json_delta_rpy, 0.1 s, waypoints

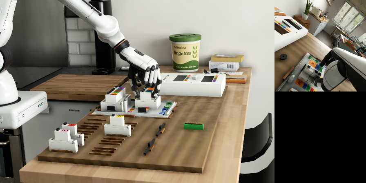R 638 113 85, 1 1 -100, 100 -2 1, 26, tips 21 34 176, 22 99 178, 9 64 89, -14 61 79, -31 59 72. Base. Camera 1034 -1577 544, -24 94 -25, 97 24 -4

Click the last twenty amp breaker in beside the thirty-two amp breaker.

{"arm": {"position": {"x": 0.3, "y": 0.4, "z": 0.0}, "rotation": {"roll": -0.3, "pitch": 0.2, "yaw": 0.6}, "thumb": {"thumb_x": 0.2, "thumb_y": -0.2, "thumb_z": -0.1}, "index": {"index_x": 0.0, "index_y": 0.7, "index_z": 0.1}, "middle": {"middle_x": 0.0, "middle_y": -0.8, "middle_z": 0.5}, "ring": {"ring_x": -0.2, "ring_y": 0.3, "ring_z": -0.3}, "little": {"little_x": 0.7, "little_y": -0.5, "little_z": 0.9}}, "base": {"forward": -0.1, "left": -0.3, "turn_left": 0.0}}
